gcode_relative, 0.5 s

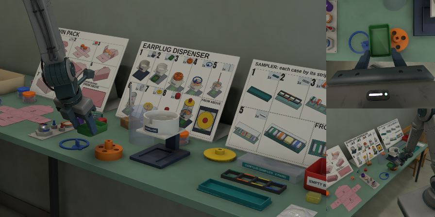R 484 86 93, 41 31 -86, 51 -86 -6, 55. Camera -6 -1369 623, 44 85 -29, 89 -45 3

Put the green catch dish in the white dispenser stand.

G91 G1 X33.2 Y-106.7 Z0.0 A-1.4 B-1.4 C-2.5 S45.2
